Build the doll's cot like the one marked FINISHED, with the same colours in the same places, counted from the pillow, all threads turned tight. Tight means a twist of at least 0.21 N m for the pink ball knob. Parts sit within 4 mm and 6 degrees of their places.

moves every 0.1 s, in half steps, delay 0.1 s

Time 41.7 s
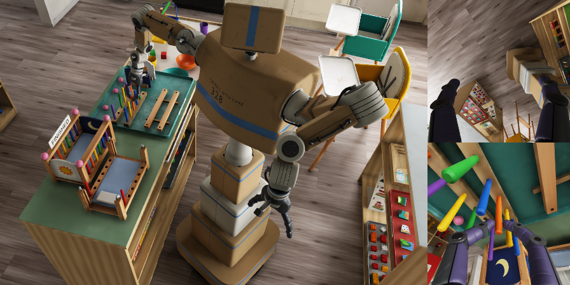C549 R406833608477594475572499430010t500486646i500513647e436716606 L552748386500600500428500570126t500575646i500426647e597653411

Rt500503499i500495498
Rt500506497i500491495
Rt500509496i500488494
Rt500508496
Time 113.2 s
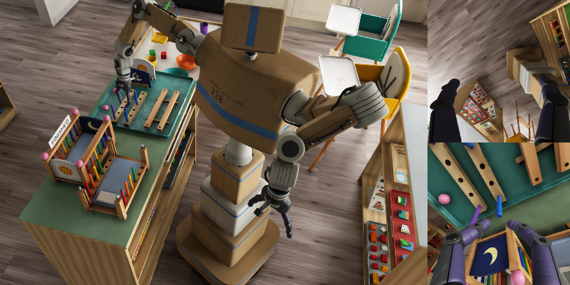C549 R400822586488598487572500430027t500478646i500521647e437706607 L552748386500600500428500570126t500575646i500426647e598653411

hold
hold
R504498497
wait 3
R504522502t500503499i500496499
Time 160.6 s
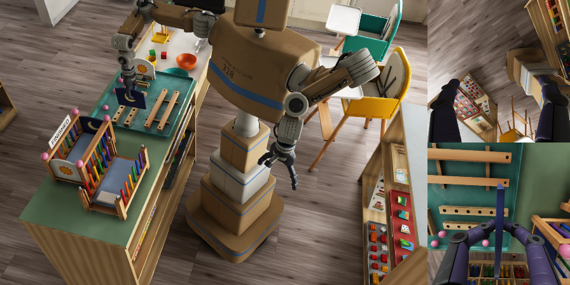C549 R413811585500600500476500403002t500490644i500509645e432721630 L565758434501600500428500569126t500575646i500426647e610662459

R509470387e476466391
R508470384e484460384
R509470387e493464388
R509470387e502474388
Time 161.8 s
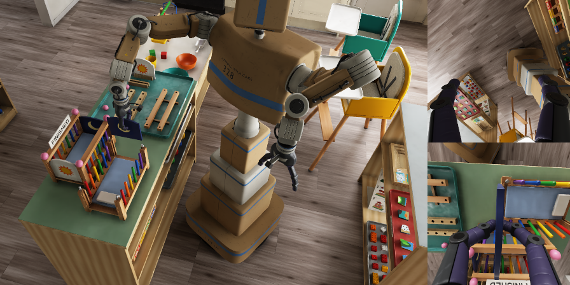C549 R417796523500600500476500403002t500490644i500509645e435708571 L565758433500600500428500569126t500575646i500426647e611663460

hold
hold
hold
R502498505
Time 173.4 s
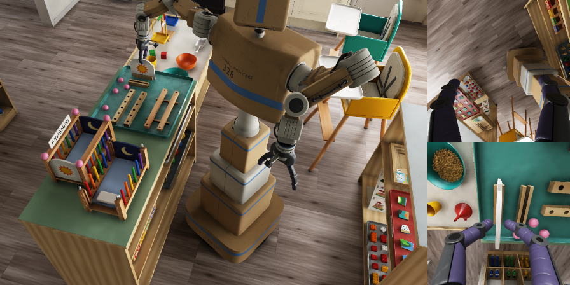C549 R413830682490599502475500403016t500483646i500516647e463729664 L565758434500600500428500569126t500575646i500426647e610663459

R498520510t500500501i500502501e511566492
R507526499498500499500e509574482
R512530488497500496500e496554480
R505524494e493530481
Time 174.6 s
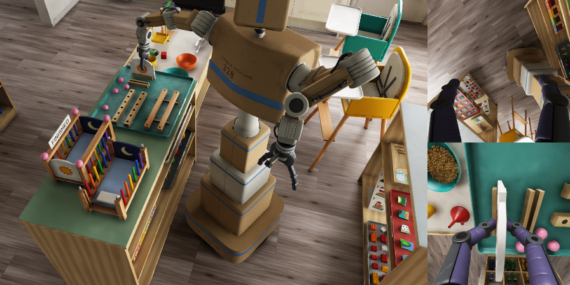C549 R413841682490599503475500403004t500490647i500511648e462746658 L565758434500600500428500569126t500575646i500426647e610663459

Rt500522487i500469480
Rt500522488i500468481
R504488500
R504480500
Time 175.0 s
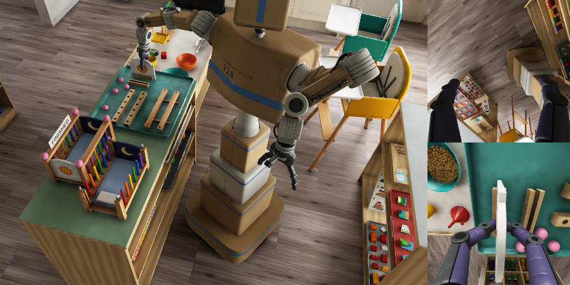C549 R413841682490599503475500403002t500491645i500509646e462746658 L565758434501600500428500569126t500575646i500426647e610663459

R504472500
R503466499
R503452499e515486516
R502440501e516476518
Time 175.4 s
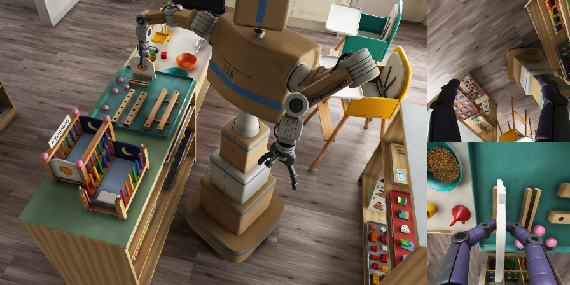C549 R413837682490599503475500403002t500491645i500509646e464744661 L565758434500600500428500569126t500575646i500426647e610663459

R504446502
R503458499
R503478499
R503490499
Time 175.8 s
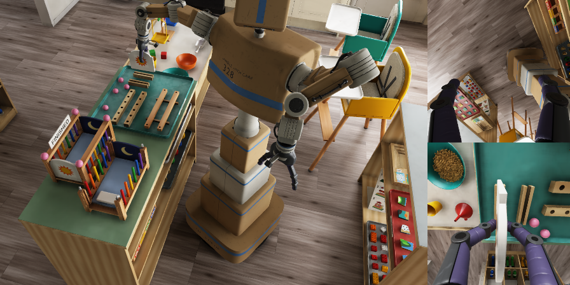C549 R413827682490599503475500403002t500491645i500509646e467740664 L565758434500600500428500569126t500575646i500426647e610663459

R503496499
hold
hold
B504502500
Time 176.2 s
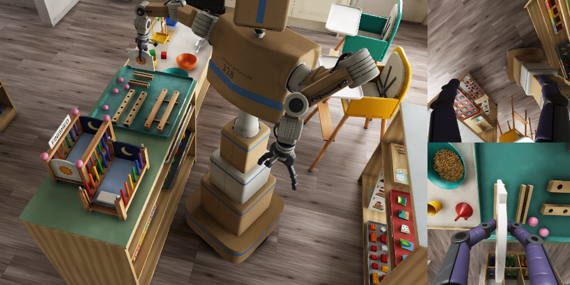C549 R413826682490599503475500403002t500491645i500509646e467739664 L565758434500600500428500569126t500575646i500426647e610663459

B511506500
B520511500
B528516500
B535519500
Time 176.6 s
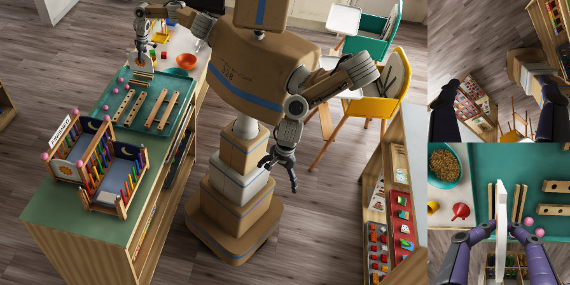C549 R411826677490599502475500403002t500491645i500509646e466739660 L564758429500600500428500569126t500575646i500426647e609663455

B541523500
B546526500
B549527500
B550527500
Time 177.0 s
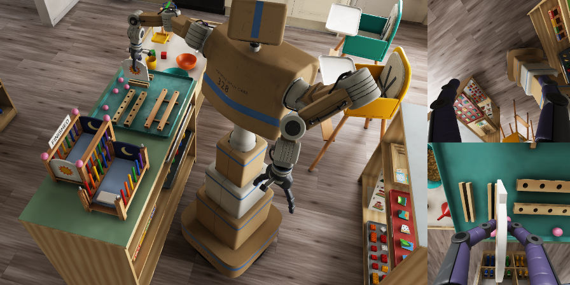C549 R406826657490599503475500403002t500491645i500509646e461739642 L558758409500600500428500569126t500575646i500426647e605663437

B551528501
B549528501
B546525500
B542523500
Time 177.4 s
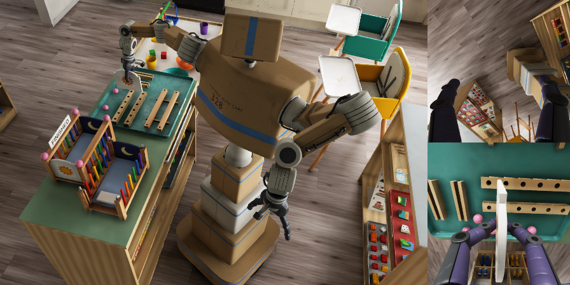C549 R400826634490599503475500403002t500491645i500509646e455739619 L552758386501600500428500569126t500575646i500426647e598663414

B536519500
B528516500
B521512500
B513507500
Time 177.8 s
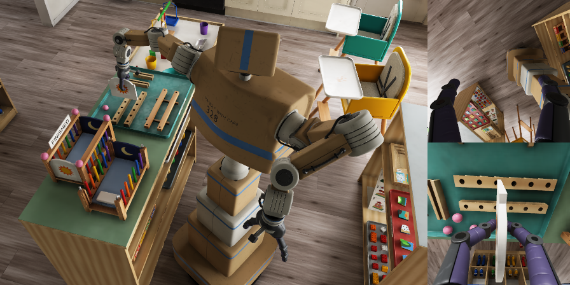C549 R396826619490599503475500403002t500491645i500509646e450739603 L548758371501600500428500569126t500575646i500426647e594663398

hold
hold
hold
hold
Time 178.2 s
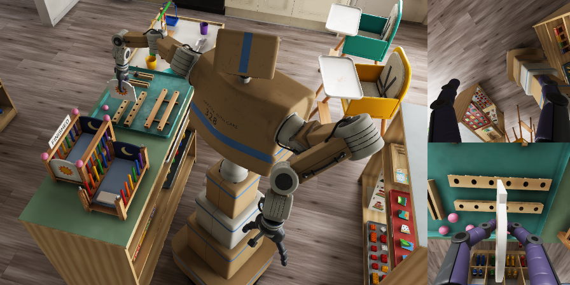C549 R395826617490599503475500403002t500491645i500509646e450739599 L547758369500600500428500569126t500575646i500426647e593663394

hold
hold
hold
hold
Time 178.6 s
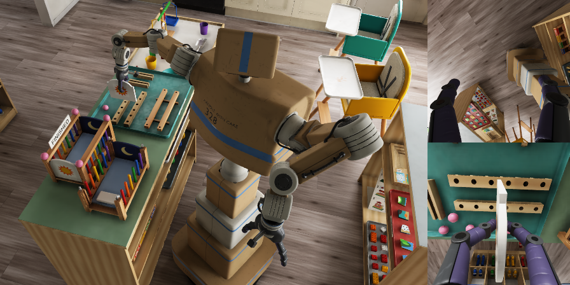C549 R395826617490599503475500403002t500491645i500509646e449739599 L547758369501600500428500569126t500575646i500426647e593663394

hold
R503490499e497486501 L504492500
R503476499e496460505 L503480499e498480499
R502460501e495434506 L503464499e498464499
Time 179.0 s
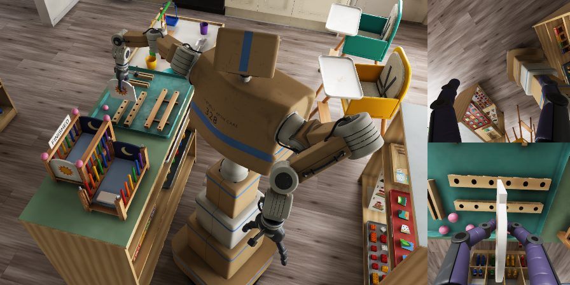C549 R395825617490599503475500403002t500491645i500509646e449738599 L547757369500600500428500569126t500575646i500426647e593663394

R504446500e495420506 L503450499e498454504
R503440499e495420506 L504442500e499452506
R503446499e495428502 L504448500e500454504
R503452499e493434501 L504454500e498456499
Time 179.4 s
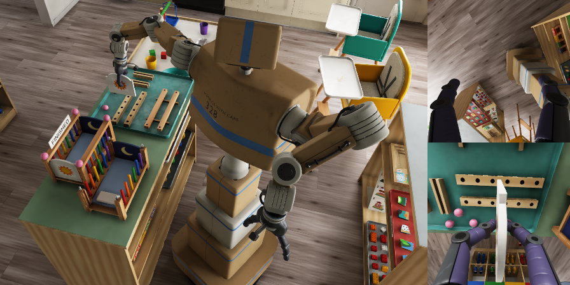C549 R395815617490599503475500403002t500491645i500509646e449724600 L547747369500600500428500569126t500575646i500426647e593654395

R504454500e492434498 L503458499e496456498
R503452499e490430498 L503456499e498456499
R502456501e486428496 L504458500e499456497
R504470502e482438491 L504472502e499466493
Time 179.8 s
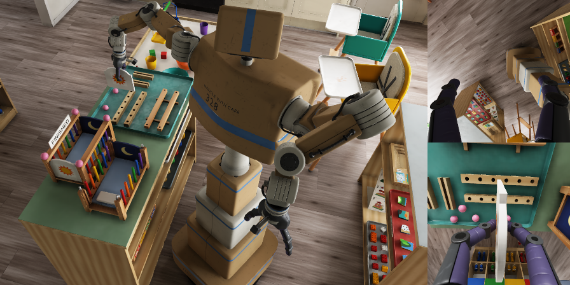C549 R395806617490599503475500403002t500491645i500509646e447710600 L547738369500600500428500569126t500575646i500426647e593645395

R504488500e487466494
Re492488498
hold
L504496500
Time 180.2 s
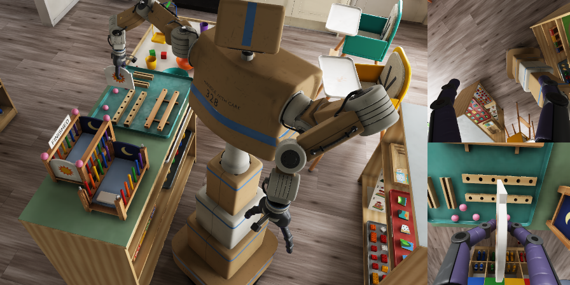C549 R395804617490599503475500403002t500491645i500509646e444701599 L547736369501600500428500569126t500575646i500426647e593641394

Rt500521489i500468480
R503486493
R504468478
R505456452
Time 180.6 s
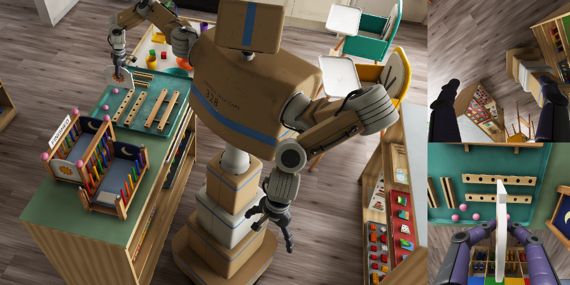C549 R395803616490599503475500403002t500491645i500509646e445701600 L547736369500600500428500569126t500575646i500426647e593641394

R506454421
R506460399
R503468391
R505474387
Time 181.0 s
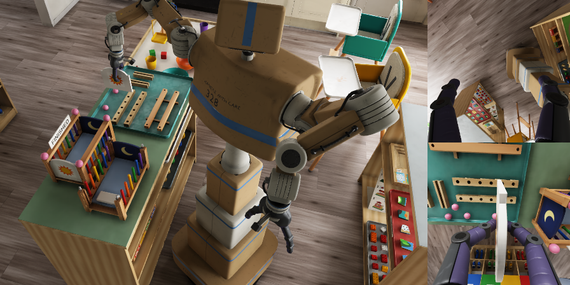C549 R396795599489599503475500403002t500491645i500509646e449697602 L547736369500600500428500569126t500575646i500426647e593641394

R506478385
R506480385
R506484385
R506486385
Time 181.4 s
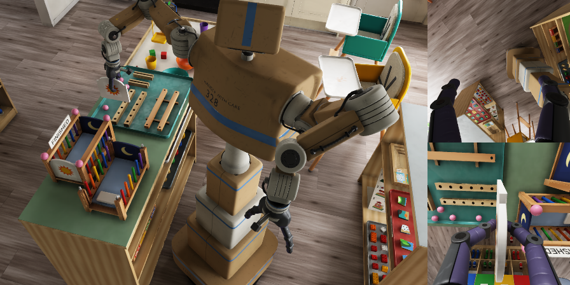C549 R396791576489599503475500403002t500491645i500509646e445697600 L547736369501600500428500569126t500575646i500426647e593641394

R507486388
R507486384
R506488385
R507488384
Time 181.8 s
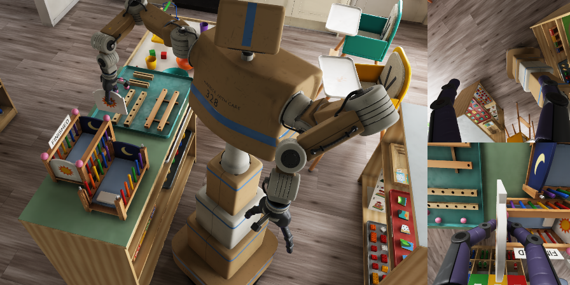C549 R397789552490599503475500403002t500491645i500509646e434698592 L547736369501600500428500569126t500575646i500426647e593641394

R507490388
R506490385
R508490386e439498405
R508488386e447492397
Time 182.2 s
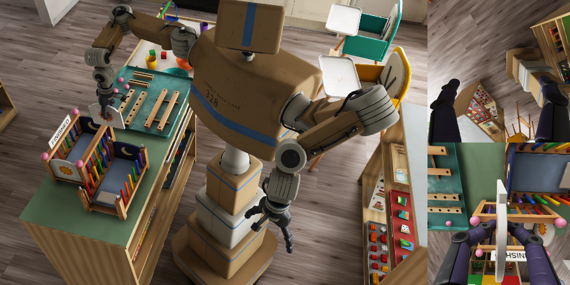C549 R398788529490599503475500403002t500491645i500509646e420700576 L547736369501600500428500569126t500575646i500426647e593641394

R506488385e453482389
R508490386e465474384 Le495500496
R507488388e475470384
R507488388e485482382
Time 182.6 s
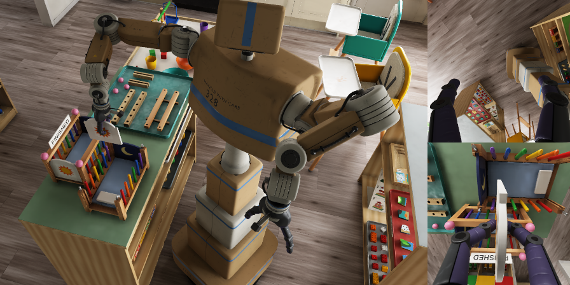C549 R399787505490599503475501403002t500491645i500509646e411697554 L547736369501600500428500569126t500575646i500426647e593641394

R507488388e494488387
R506490385e504482380
R504492389e514484383
R506488385
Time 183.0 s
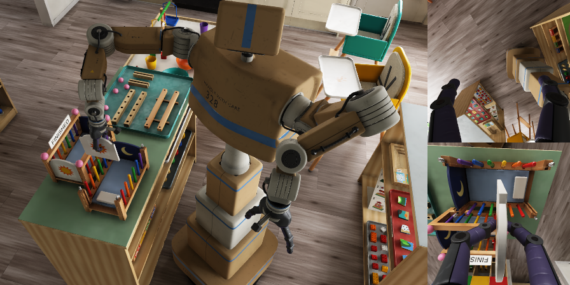C549 R399785481490599503475501403002t500491645i500509646e410693530 L547736369500600500428500569126t500575646i500426647e594641394

R507490393
R506490408
R506492432
R504494460
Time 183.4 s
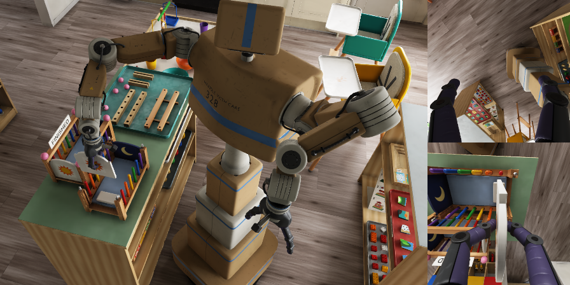C549 R400784460490599503475501403002t500491645i500509646e415692508 L547736368500600500428500569126t500575646i500426647e593641394

hold
hold
R500498504
hold
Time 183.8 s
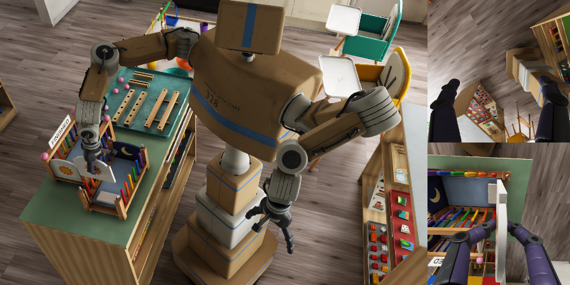C549 R401783456490599503475500403002t500491645i500509646e418693503 L547736368500600500428500569126t500575646i500426647e594641394

hold
hold
hold
R501496507
hold
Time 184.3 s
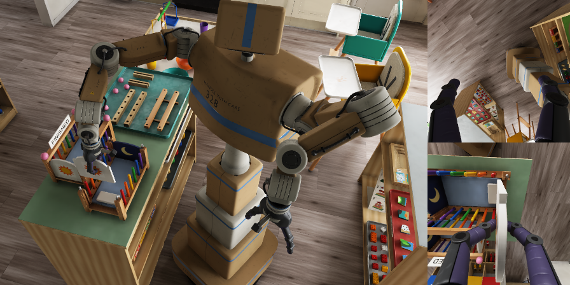C549 R400784456490599503475500403002t500491645i500509646e418693503 L547736368500600500428500569126t500575646i500426647e594641394

hold
hold
R501498503
R501506503e501526498 L501506503e492510498
R503522504e497558501 L501522503e492526498
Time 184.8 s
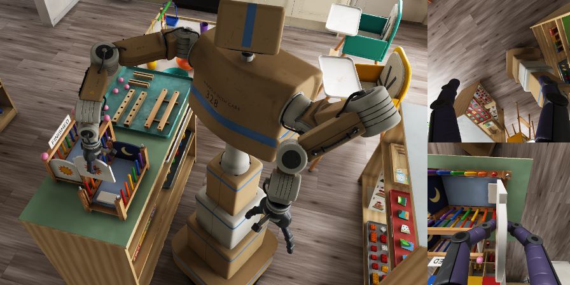C549 R400784457490599503475500403002t500491645i500509646e417693503 L547736368500600500428500569126t500575646i500426647e594641394

R502540505e499584502 L503540504e492542498
R500546504e501584498 L501544503e493546497
R502544505e502570496 L501544503e493546497
R503534504e502548496 L501534503e494542499
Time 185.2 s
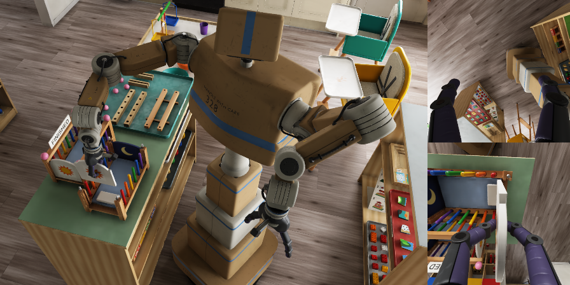C549 R400791457490599503475500403002t500491645i500509646e417707504 L547744368500600500428500569126t500575646i500426647e593648394

R503516504e503524495 L503518504e496526500
hold
hold
hold
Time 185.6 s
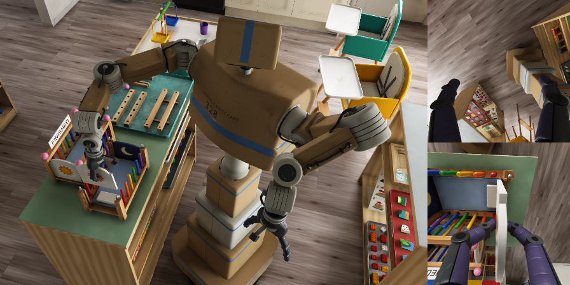C549 R400796457490599503475500403002t500491645i500509646e417713505 L547749368500600500428500569126t500575646i500426647e594653394

hold
hold
R501498498
R500498496499500502500
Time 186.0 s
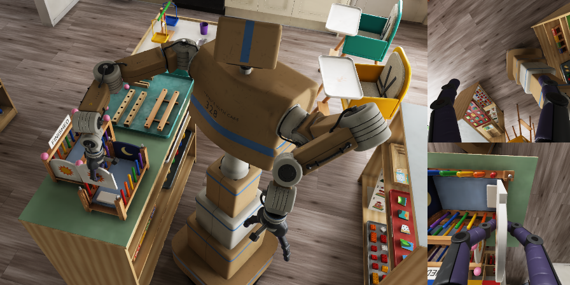C549 R400796457490599503475500403002t500491645i500509646e417713505 L547749368500600500428500569126t500575646i500426647e593653394

R501498494e507496486
R501498494498500504500e504490486
R500498491e508488484
R499498493e510492485
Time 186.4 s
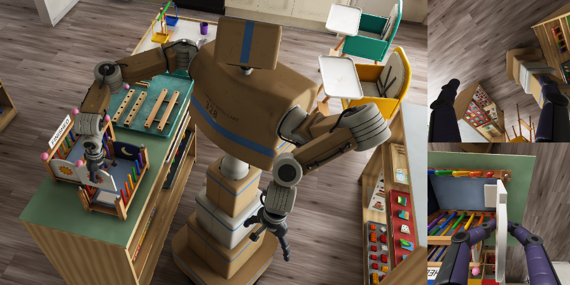C549 R400796455488599502475499403002t500491645i500509646e417712503 L547749368500600500428500569126t500575646i500426647e594654394

R499498493497500501500e506494487
R501500494e504498486
R500498491498500504500e510496487
R499498493e509496482
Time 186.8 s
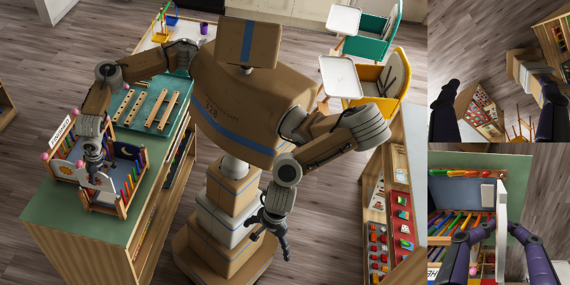C549 R399797453488599501475498403002t500491645i500509646e418711501 L547749368500600500428500569126t500575646i500426647e593653394

R500498496e510494487
R503504499e503498488
R503506504e502500490
R502508505e503502493
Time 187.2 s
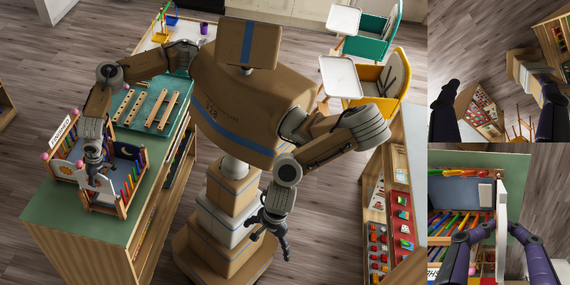C549 R399798451486599501475498403002t500491645i500509646e419710499 L547749368500600500428500569126t500575646i500426647e594654394

R501506503e504502491
R501510503e502502490
R501508503e503502493 Le494502499
R502508505e503506493
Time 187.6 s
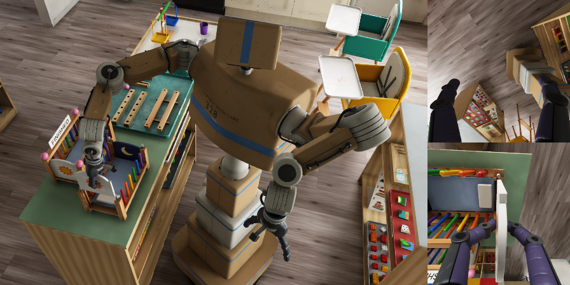C549 R399800451486599501475498403002t500491645i500509646e420710499 L547749368500600500428500569126t500575646i500426647e594654394

R501506503
R503510504
R503508504
R503506504
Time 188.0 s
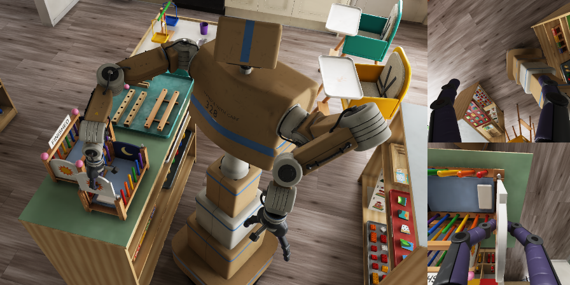C549 R399802451486599501475498403002t500491645i500509646e420711498 L547749368500600500428500569126t500575646i500426647e593653394

R501506503t500520490i500467479
R501508503
R501508503
R502508505
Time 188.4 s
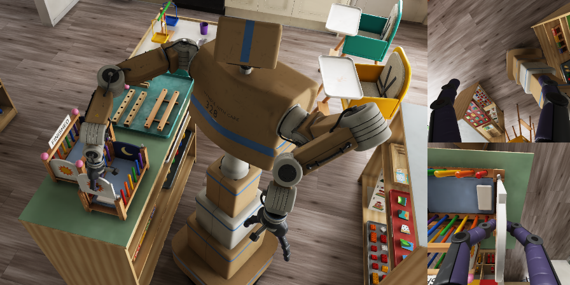C549 R399804451487599501475498403002t500491646i500509646e420712498 L547749368500600500428500569126t500575646i500426647e593653394

R502508505
R502508505
R501506503
R501506503
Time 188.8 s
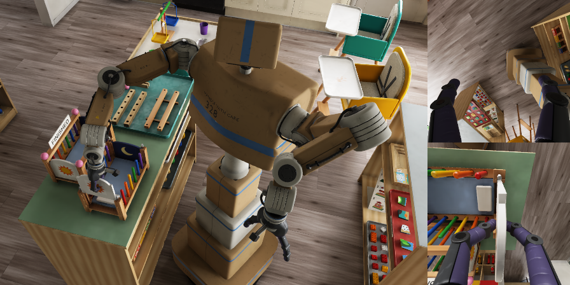C549 R399807451487599501475498403002t500491646i500509646e421713498 L547749368500600500428500569126t500575646i500426647e593653394

R501504503
hold
hold
hold
R503506504
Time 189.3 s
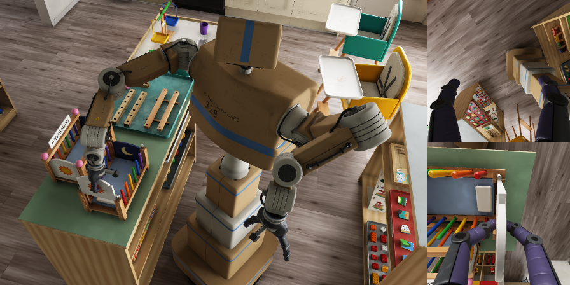C549 R399808451486599501475498403002t500491646i500509646e421714497 L547749368500600500428500569126t500575646i500426647e593653394

R503516504
R502524505
R502528505
R503538504
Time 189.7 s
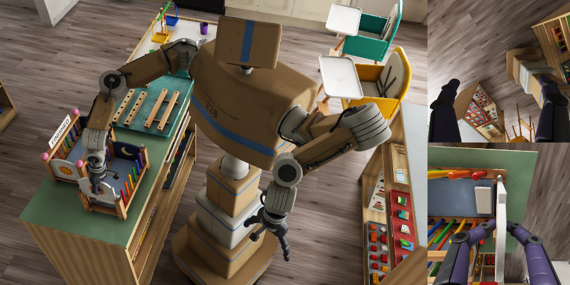C549 R399812451486599501475498403002t500491646i500509646e421717497 L547749368500600500428500569126t500575646i500426647e593653394

R503548504497500501500
R501552503
R501552503
R503552504
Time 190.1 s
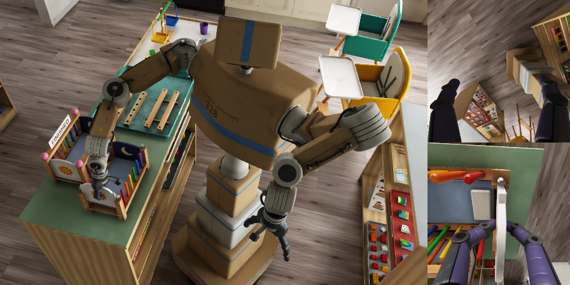C549 R399822451486599500475497403002t500491646i500509646e423723495 L547749368500600500428500569126t500575646i500426647e593653394

R503546504t500516492i500475485
R501534503t500506498i500491496
R501522503t500499500i500501500
R502510505t500497500i500503500
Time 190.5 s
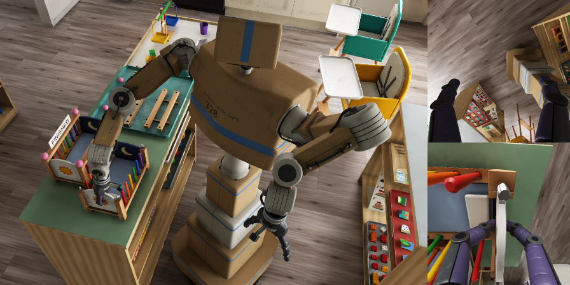C549 R399832451486599500475497403003t500490646i500510647e428731492 L547749368500600500428500569126t500575646i500426647e593653394

Rt500495500i500504500
Rt500491500i500508500
hold
Rt500496500i500505500
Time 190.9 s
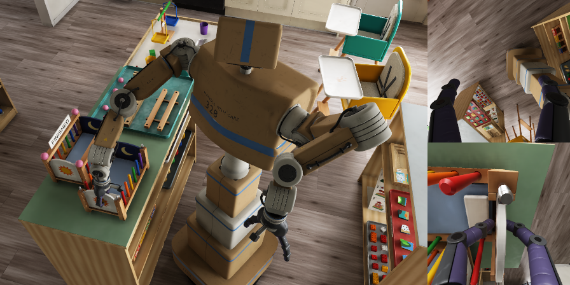C549 R399833451486599500475497403016t500483646i500515647e429732492 L548749368500600500428500569126t500575646i500426647e593653394

hold
hold
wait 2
R502474505
R502448505
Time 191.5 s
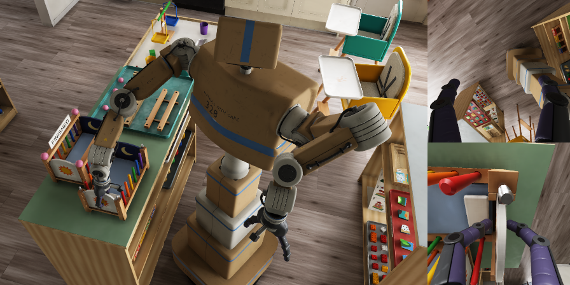C549 R399832451486599500475497403021t500481646i500519647e429732492 L548749368500600500428500569126t500575646i500426647e593653394

R502416505e466438515
R502398505t500494500i500506500
R504400511
R507416519501496498500i500506500
